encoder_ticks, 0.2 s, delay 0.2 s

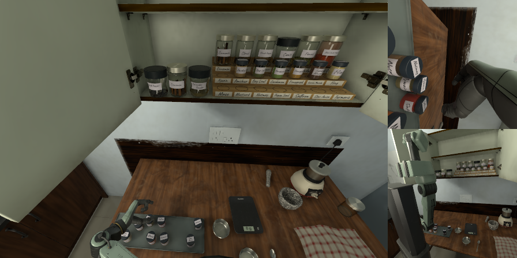R joints -86 11 76 -68 -91 30, 333 398 148, 58 -61 -54, 77 64 10, 41, tips 19 15 149, 19 97 150, 8 53 90, -13 49 79. Torso joints 771. Base. Head 24 38. Camera 109 35 1004, 72 32 -62, 40 -92 0
1070,2172,2908,1272,1013,2391,41,19,15,149,19,97,150,8,53,90,-13,49,79,771,0,0,2048,2319,2481

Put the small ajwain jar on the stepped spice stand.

1037,2260,2678,1273,1000,2521,41,20,15,148,19,98,150,7,53,89,-13,49,79,771,0,0,2048,2318,2481
